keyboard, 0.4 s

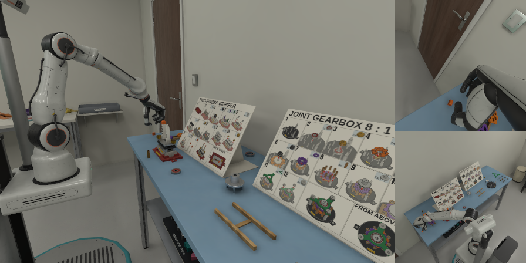R -286 322 1336, 0 100 0, 55 0 83, 16, tips 24 40 155, 24 93 157, 9 61 105, -14 57 94, -31 55 85. Base. Camera 387, 0 26 96, 100 1 0

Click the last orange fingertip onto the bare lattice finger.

> a2 f42 s2
